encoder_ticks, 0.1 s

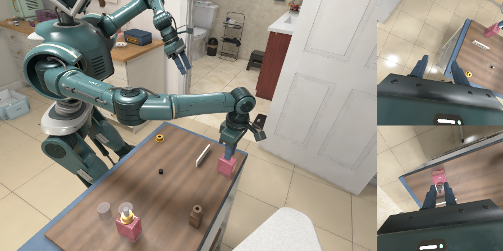R joints 90 36 -89 47 -90 91 -132, 611 -352 108, 0 1 -100, -60 -80 -1, 20. L joints 122 28 -105 113 88 -64 69, 465 27 241, 48 -21 -85, -34 -94 4, 57. Torso joints 389. Base. Camera 428 -904 637, 6 80 -60, 100 -3 5
3069,2456,1037,2586,1022,3079,549,20,3441,2370,849,3338,3052,1316,2832,57,389,0,0,2048

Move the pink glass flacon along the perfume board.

3074,2455,1038,2585,1022,3084,549,20,3440,2370,849,3338,3052,1316,2832,57,389,0,0,2048
